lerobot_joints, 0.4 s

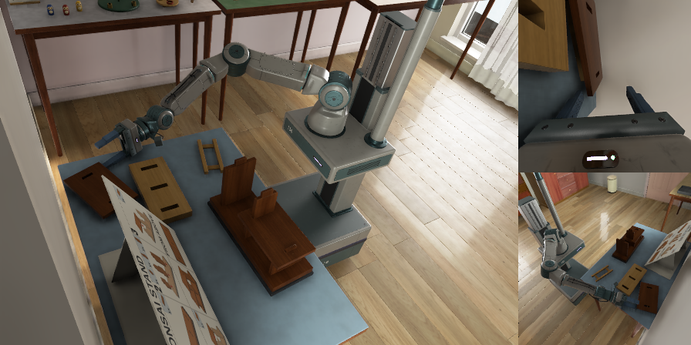R joints 42 81 66 72 -58 -11 -104, 886 -36 52, 92 37 -15, 14 5 99, 80. Torso joints 400. Base. Camera 1017 955 939, -42 -59 -69, -87 47 14
{"j1.pos": 42.1, "j2.pos": 81.3, "j3.pos": 66.1, "j4.pos": 71.8, "j5.pos": -58.4, "j6.pos": -11.3, "j7.pos": -104.1, "grip.pos": 73, "t1.pos": 399.8, "forward.pos": 0.0, "left.pos": 0.0, "turn_left.pos": 0.0}

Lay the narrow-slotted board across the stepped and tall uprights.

{"j1.pos": 39.1, "j2.pos": 86.1, "j3.pos": 72.1, "j4.pos": 64.6, "j5.pos": -66.1, "j6.pos": -6.0, "j7.pos": -101.9, "grip.pos": 73, "t1.pos": 399.8, "forward.pos": 0.0, "left.pos": 0.0, "turn_left.pos": 0.0}
